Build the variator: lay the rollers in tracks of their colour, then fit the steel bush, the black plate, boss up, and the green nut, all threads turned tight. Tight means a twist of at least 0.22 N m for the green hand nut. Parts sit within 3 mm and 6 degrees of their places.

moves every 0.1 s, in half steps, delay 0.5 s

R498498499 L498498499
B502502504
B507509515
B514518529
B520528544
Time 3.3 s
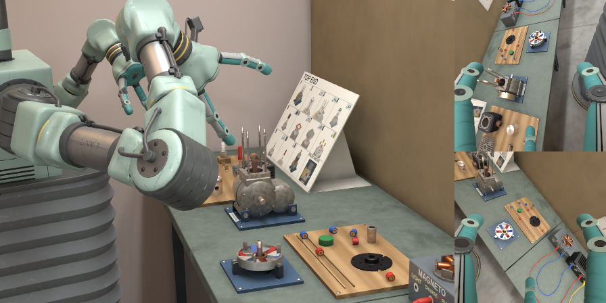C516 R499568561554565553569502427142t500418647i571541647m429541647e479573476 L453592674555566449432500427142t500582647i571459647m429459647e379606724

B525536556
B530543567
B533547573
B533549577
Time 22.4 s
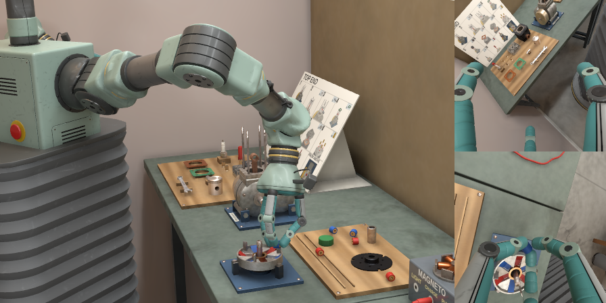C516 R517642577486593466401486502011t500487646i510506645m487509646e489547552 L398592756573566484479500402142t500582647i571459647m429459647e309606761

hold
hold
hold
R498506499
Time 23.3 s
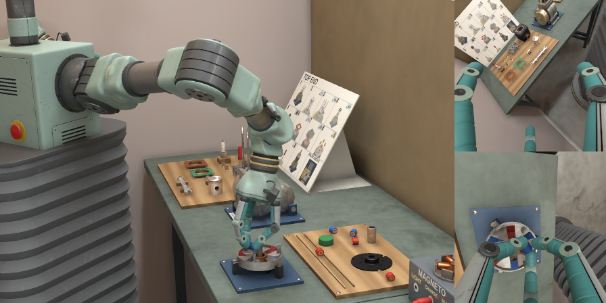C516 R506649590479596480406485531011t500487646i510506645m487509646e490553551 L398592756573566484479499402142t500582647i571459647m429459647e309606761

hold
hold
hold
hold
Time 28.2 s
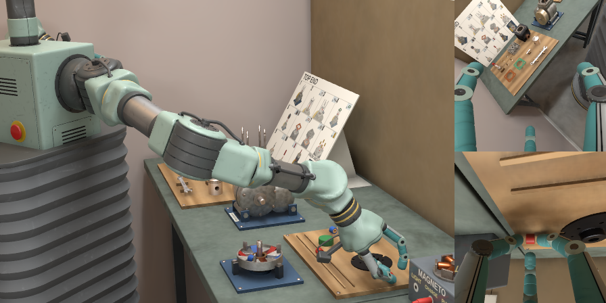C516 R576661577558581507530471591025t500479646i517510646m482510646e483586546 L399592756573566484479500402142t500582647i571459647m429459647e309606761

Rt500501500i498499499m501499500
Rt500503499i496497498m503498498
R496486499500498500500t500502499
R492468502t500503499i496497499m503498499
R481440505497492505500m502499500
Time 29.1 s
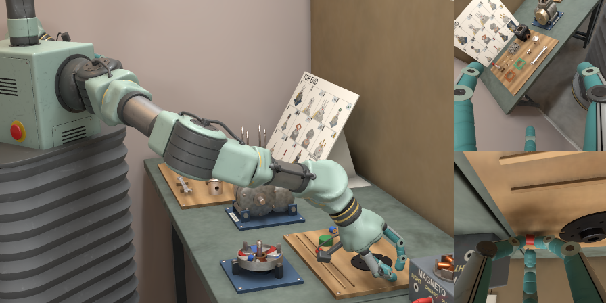C516 R576660577558581507530471591013t500484646i512507646m488507645e483586546 L399592756573566484479500402142t500582647i571459647m429459647e309606761

R373448550489464520500e450454470
R365470552491462519500e453462474
R359484554490462517500e455470479
R359494554493460519500
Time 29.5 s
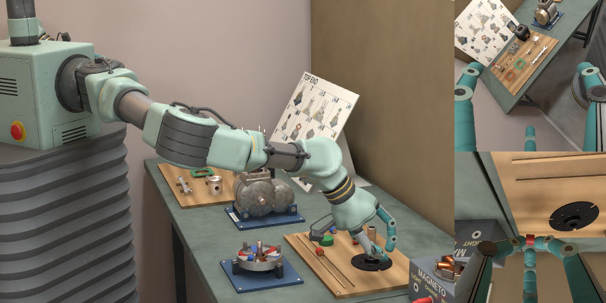C516 R570649579554584509524475594012t500485646i511508647m489506645e480580543 L399592756573566484479500402142t500582647i571459647m429459647e309606761

R357502555493460519500
R363510553495460518500
R373522550497458518500
R395532540499462517500i498496499
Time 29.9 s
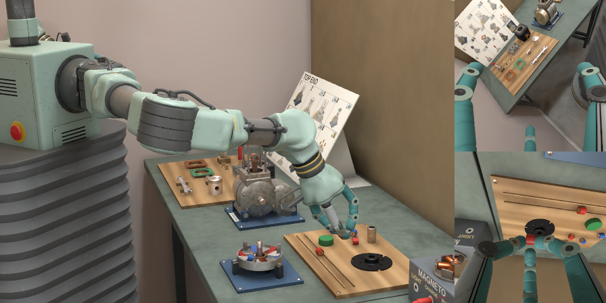C516 R551641587543590513507482598011t500485646i512508646m490506645e473572538 L398592756573566484479499402142t500582647i571459647m429459647e309606761

R423538528500468515500
R453532517501478510500
hold
R488508503
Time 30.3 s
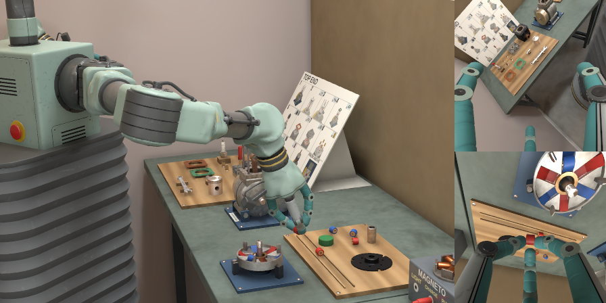C516 R530642595531594517488486598011t500485646i512508646m490506645e466568536 L398592756573566484479500402142t500582647i571459647m429459647e309606761

hold
hold
hold
hold
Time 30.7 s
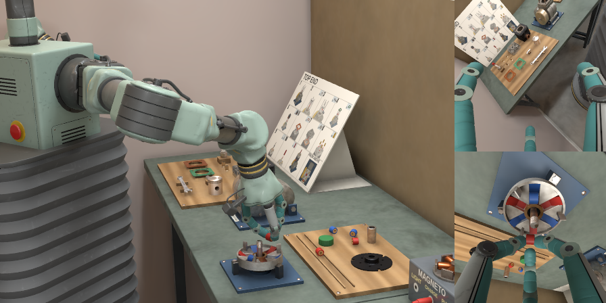C516 R518648600521595521473485595012t500485646i512508647m490506645e465566535 L398592756573566484479499402142t500582647i571459647m429459647e309606761

R500508500500498500500
R498516501
R498524501
R498526499499498498500
R498524499
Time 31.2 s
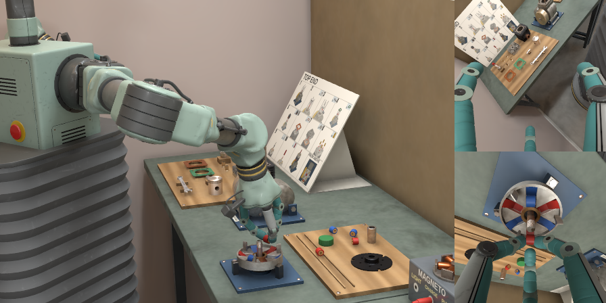C516 R517648600520596521472485595012t500485646i512508647m490506645e466566535 L398592756573566484479500402142t500582647i571459647m429459647e309606761

R498520499
hold
hold
hold
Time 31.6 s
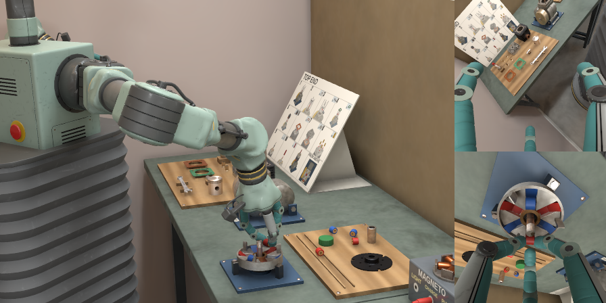C516 R517651601520596521471485594012t500485646i512508647m490506645e466567536 L398592756573566484479499402142t500582647i571459647m429459647e309606761

hold
Rt500502499i499497499
R498498499502500499500t500501500i500499500
Rt500499500i501500500m499500500
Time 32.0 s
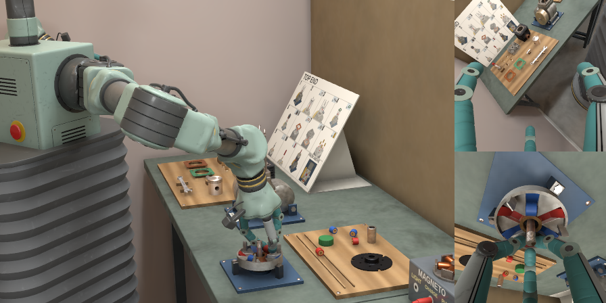C516 R517654601521596521470485594012t500485646i512508647m490506645e467569536 L398592756573566484479499402142t500582647i571459647m429459647e309606761

R498496499503500497500t500498500i502501500m498501500
R498484499500500500500t500497500
R501466502498502501500t500498500
R518448520498506501500i502501500
R539438541500512500500m498502501
R565444567501516498500m497502501
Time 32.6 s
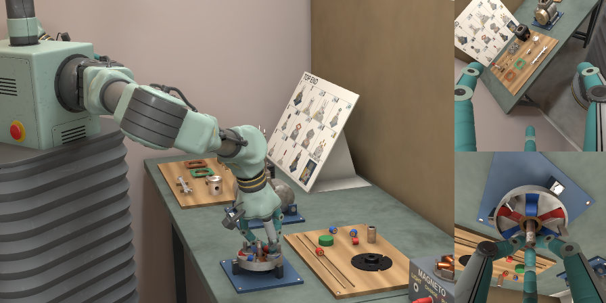C516 R517654601521595522470485594012t500485646i513508647m489506645e467569536 L398592756573566484479499402142t500582647i571459647m429459647e309606761

R585456588501520498500
R597474600503520495500m498501501e619524570
R603486606503520495500e625524581
R603496608503520495500e618524594
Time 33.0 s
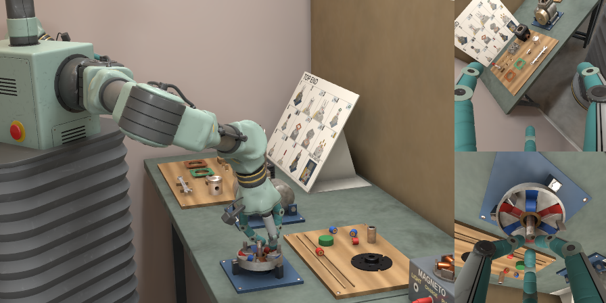C516 R517651601521595521471485595016t500482646i514509647m488507645e467567536 L398592756573566484479500402142t500582647i571459647m429459647e309606761

R603502606503520495500
R597516602505520495500
R589528594505520495500
R566540571505516495500
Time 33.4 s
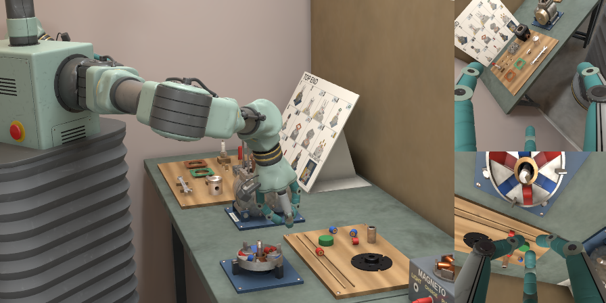C516 R529644613524595520480485597020t500482646i516509647m485509646e481568543 L398592756573566484479499402142t500582647i571459647m429459647e309606761

R542542546503512495500
R521530523
R507516509
hold
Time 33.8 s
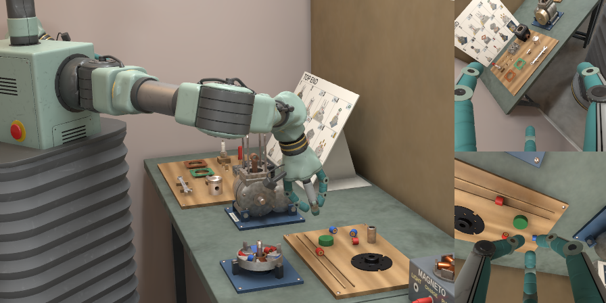C516 R545644629528594518490484598020t500482646i516510647m485509646e498571557 L399592756573566484479500402142t500582647i571459647m429459647e309606761

R498500501500500500500
R498498501
hold
R498498501t500498500i502501500m498501500
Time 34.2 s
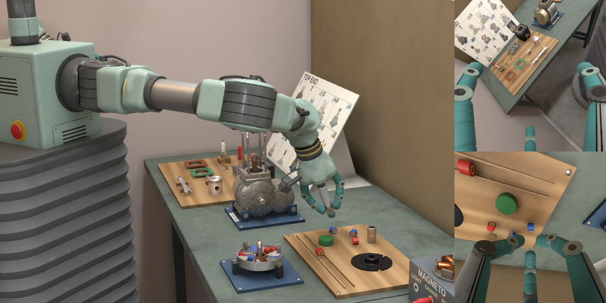C516 R554651638531593518497482598020t500482646i516510647m485509646e507572567 L399592756573566484479499402142t500582647i571459647m429459647e309606761

R502510501
R505524503
R510538506
R512544507
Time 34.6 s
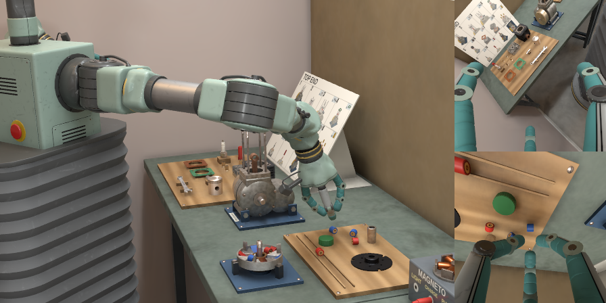C516 R554652639531593518497482598020t500482646i516510647m485509646e508573568 L398592756573566484479500402142t500582647i571459647m429459647e309606761

R510540507
R510530506
R505518503
hold
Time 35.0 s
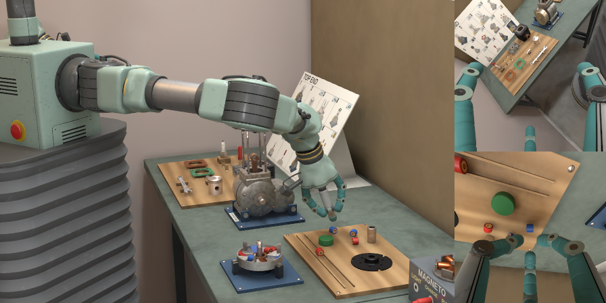C516 R555653639531593518497482598024t500480646i517510647m483510646e508573569 L398592756573566484479500402142t500582647i571459647m429459647e309606761

hold
R498498499
hold
hold
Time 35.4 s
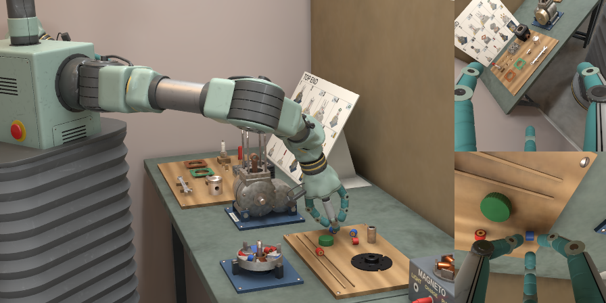C516 R557660640531593518497482598024t500480646i517511647m483510646e511574573 L399592756573566484479499402142t500582647i571459647m429459647e309606761

Rt500505500i495497500m504498500
hold
Ri495497500m504498500
Ri497498498m502499499
Rt500503498i495497497m504498498
hold
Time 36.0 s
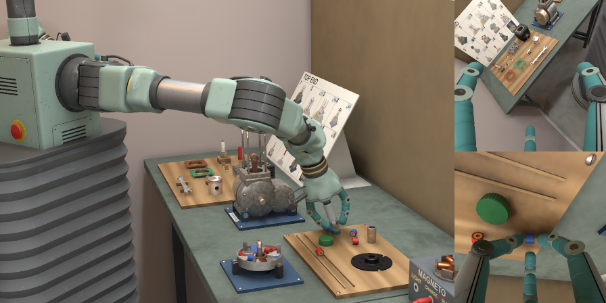C516 R557661641531593518497482598024t500480646i517511647m483510646e511574574 L398592756573566484479500402142t500582647i571459647m429459647e309606761

R497488497500498500500t500504499i497497499m503498499
R495472495498494501500
R484450486497482503500
R468434474493462504500
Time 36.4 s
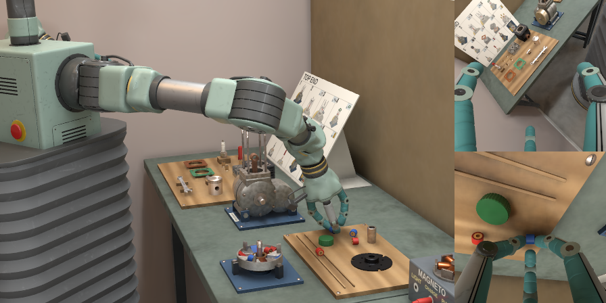C516 R557661641531593518497482598015t500484647i513508647m487508646e511574574 L398592756573566484479500402142t500582647i571459647m429459647e309606761

R444428457491446507500
R423434439490434507500
R406448425490428507500e426490415
R395466415491424507500e420490414
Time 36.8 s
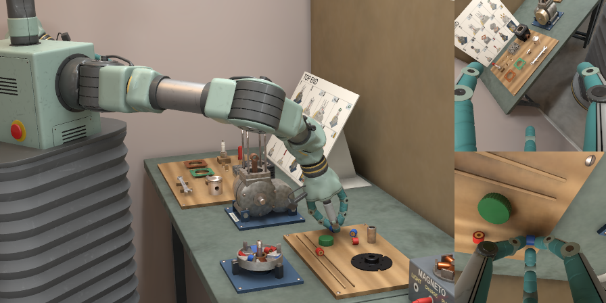C516 R557660640531593518497483598011t500485646i512508646m490506645e511574573 L399592756573566484479499402142t500582647i571459647m429459647e309606761

R390480411493424506500e412492415
R387490409495424505500
R387496407497424505500i498495498
R387498407499422504500
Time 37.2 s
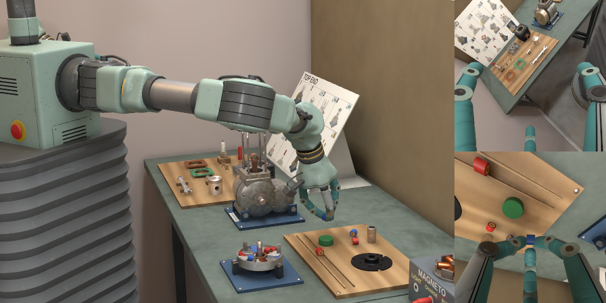C516 R551651635524595520474486596011t500486647i512508647m490506645e505572564 L399592756573566484479499402142t500582647i571459647m429459647e309606761

R393500414503422503500e409470442
R404502423505424503500e421474456
R423506439507430502500e439478467
R444508456507444502500e462486482
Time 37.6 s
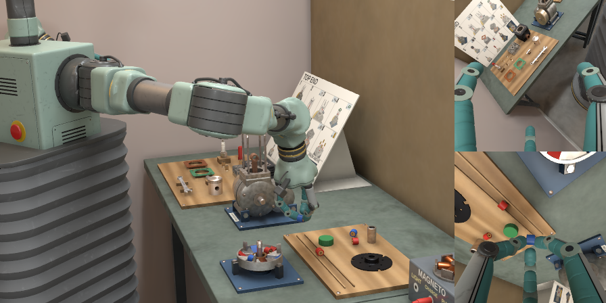C516 R534647622512596523440489579011t500486647i512508647m490506645e491570550 L398592756573566484479500402142t500582647i571459647m429459647e309606761

R465508472504460501500e478492489
R481504485
R492502492
R496498495500496500500
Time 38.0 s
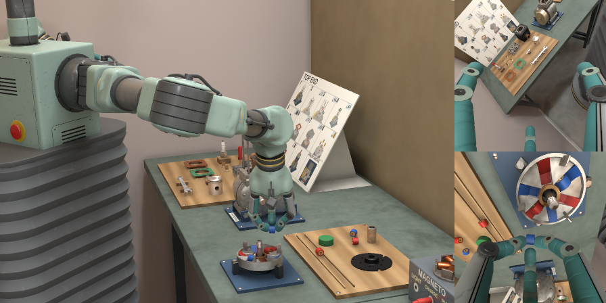C516 R517647608500597526413487548011t500485647i512508646m490506645e477566541 L398592756573566484479500402142t500582647i571459647m429459647e309606761

R498498499
hold
hold
R498506501
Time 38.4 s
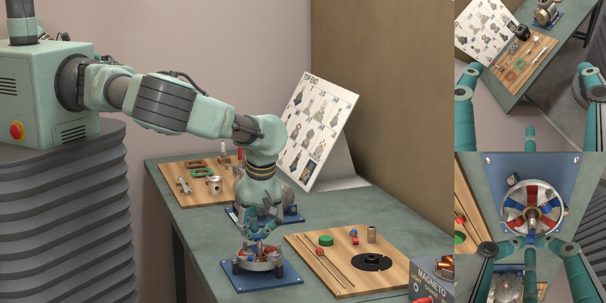C516 R510648603493596528404485525011t500485647i512508646m490506645e472564538 L398592756573566484479500402142t500582647i571459647m429459647e309606761

R498516499
R498524499
R498526499
R498524499
R498518499
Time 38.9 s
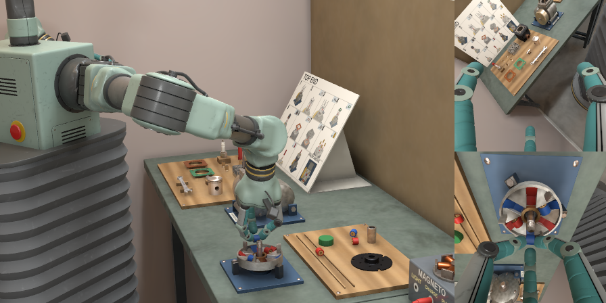C516 R510649602492596528404485523011t500485647i512508646m490506645e471564538 L398592756573566484479500402142t500582647i571459647m429459647e309606761

R498512501
hold
hold
R498498499
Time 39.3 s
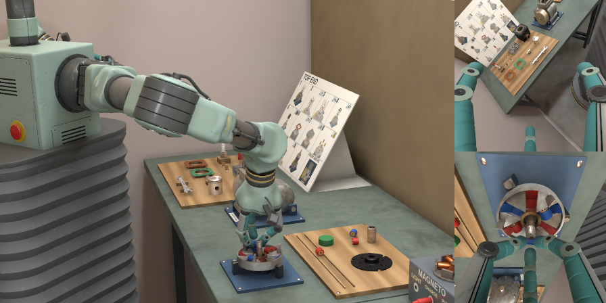C516 R510652602492596528404485523011t500485647i512508646m490506645e472565538 L398592756573566484479500402142t500582647i571459647m429459647e309606761

R498498499502498499500
hold
hold
R498498499500500500500
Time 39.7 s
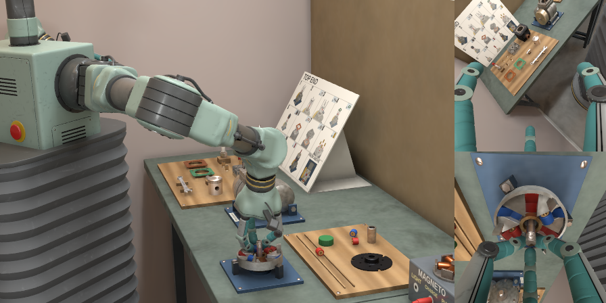C516 R510654603492596528404485523011t500486647i512508646m490506645e473565539 L398592756573566484479500402142t500582647i571459647m429459647e309606761

Ri498497499
Rt500501500i499499500
R498498499502500501500t500499500i501500500m499500500
R498498499504500501500t500497500i502501500m498501500
R499496498t500497500i502501499
R500484500500500500500
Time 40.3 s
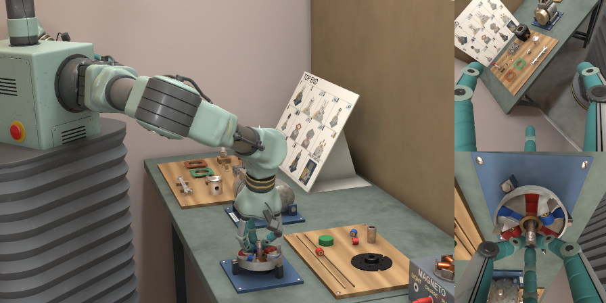C516 R509654602492596528404485522011t500486647i512508646m490506645e473565539 L398592756573566484479499402142t500582647i571459647m429459647e309606761

R502470499498500499500t500498500m499501500
R509450504499502498500i501500500m499501500
R524438506504504499500m498502501e496492499
R558446515511508501500m497502501e517504508
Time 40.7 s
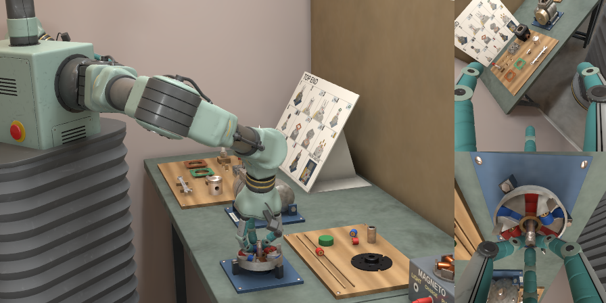C516 R509654602492595529404485522013t500485647i513509647m490506645e473566539 L398592756573566484479499402142t500582647i571459647m429459647e309606761

R596462523515510502500m497502501e546522522
R623480530518512503500m498501501e568528535
R636490534519512503500m498501501e581536546
R640494533519512503500
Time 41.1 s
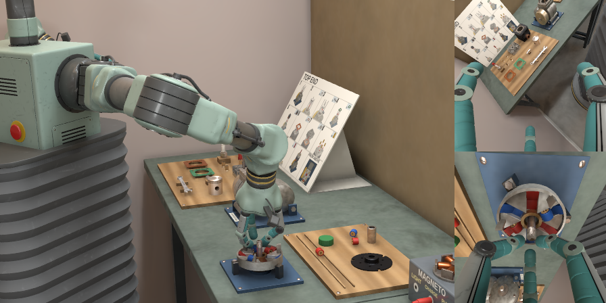C516 R510651602492595529404485522017t500482647i515509646m488507645e472564538 L398592756573566484479500402142t500582647i571459647m429459647e309606761

R640496533519512501500
R640502533517510501500
R636508534517510501500
R630520532518512503500
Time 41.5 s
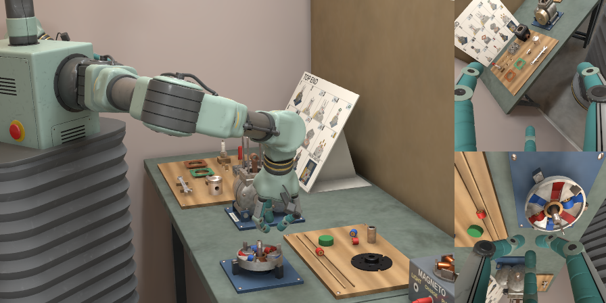C516 R522644606493593535405483526019t500482646i515509646m485509646e477566541 L398592756573566484479500402142t500582647i571459647m429459647e309606761

R618532529518512503500
R591538520515510502500
R560538512510508499500
R530526504
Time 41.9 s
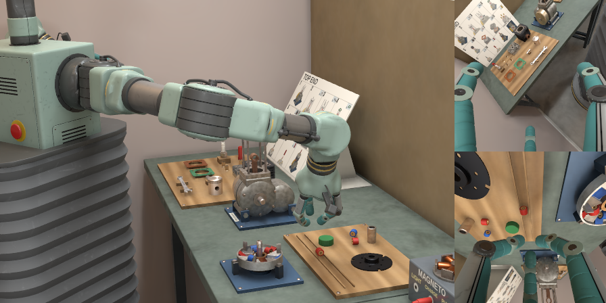C516 R544644611493589545407478529020t500482646i515509646m484509646e490570549 L399592756573566484479500402142t500582647i571459647m429459647e309606761

R511514501
hold
hold
hold
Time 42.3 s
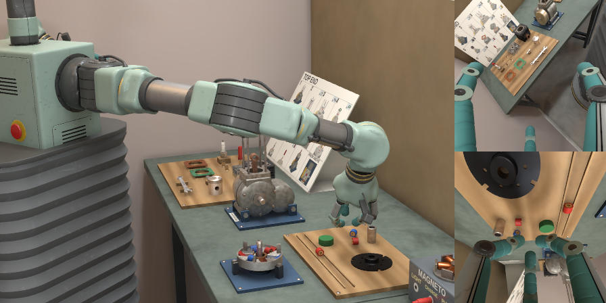C516 R563649616493584554409472532020t500482646i515509646m484509646e504573564 L399592756573566484479500402142t500582647i571459647m429459647e309606761

hold
R496510507t500498500i503501500m498501500
R494522516500498500500
R494534524t500498500
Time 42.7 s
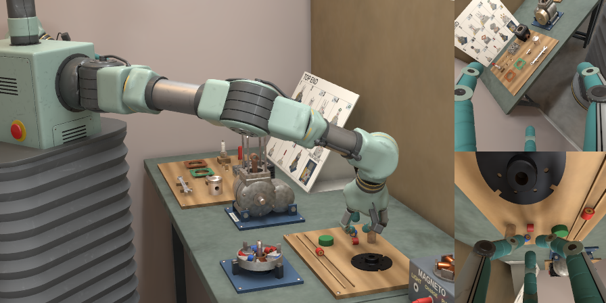C516 R567652617495583556410472533020t500482646i515509646m484509646e508574568 L398592756573566484479500402142t500582647i571459647m429459647e309606761

R495538526
R495534526
R495528518
hold
R497506505
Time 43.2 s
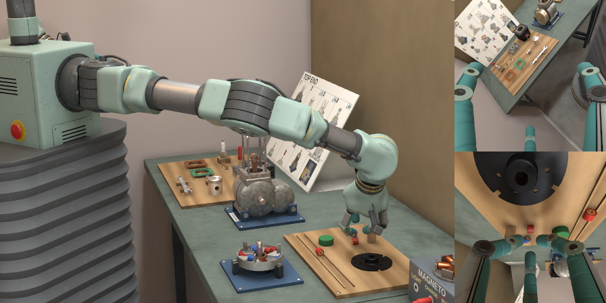C516 R567654618495583556410472533023t500481646i517510646m483510646e508574569 L399592756573566484479500402142t500582647i571459647m429459647e309606761

hold
hold
hold
hold
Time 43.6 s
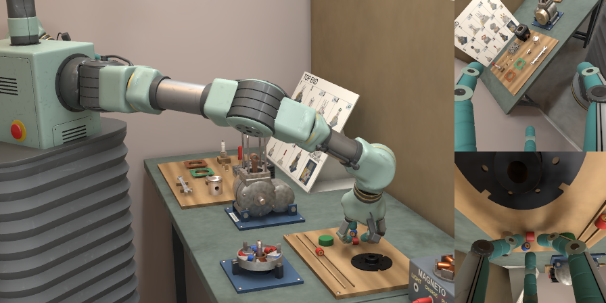C516 R566660622494583556410472532025t500480646i518510646m482510646e511575573 L399592756573566484479499402142t500582647i571459647m429459647e309606761

hold
Rt500505500i496498500m504498500
hold
Rt500505500m504498500
Rt500501500m501499500
Rt500503498i496498498m504497498
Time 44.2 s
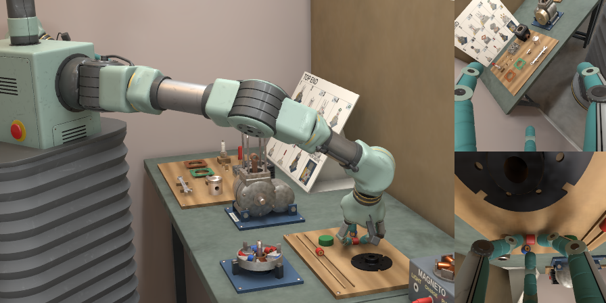C516 R566661623494583555410472533025t500480646i518510646m482510646e511575574 L399592756573566484479500402142t500582647i571459647m429459647e309606761

hold
R496484499t500503499
R496464499500498500500
R487434497497492497500i498497499
R475402492494480493500
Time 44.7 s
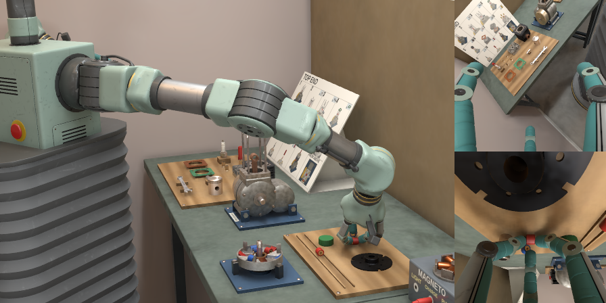C516 R566661623494583556410472533016t500484647i514508646m486508646e511575574 L399592756573566484479500402142t500582647i571459647m429459647e309606761

R454384484489468489500
R432376473485456483500e445496428
R410390461482448482500
R391410452480442481500
